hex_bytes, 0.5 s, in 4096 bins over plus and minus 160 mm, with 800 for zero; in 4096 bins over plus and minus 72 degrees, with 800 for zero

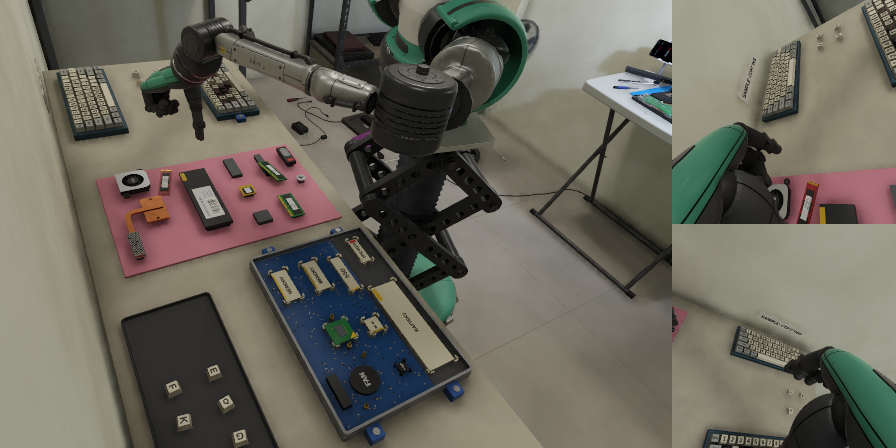R -198 329 1013, 0 100 0, -99 0 -17, 96, tips 15 -12 123, 21 106 124, 4 106 125, -13 107 122, -28 104 102. L -228 487 763, 0 100 0, 83 0 -56, 62, tips 16 4 124, 15 -102 125, 6 -44 74, -10 -40 66, -22 -39 60. Base. Camera 620, 9 67 73, 99 -14 0

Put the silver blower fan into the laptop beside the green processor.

80080080080080080000080080080080080080080080080080080080080080080046C65D8FD7FA801A3489A7FE7D77FF7FE86F802800800800800800800800800800800800800
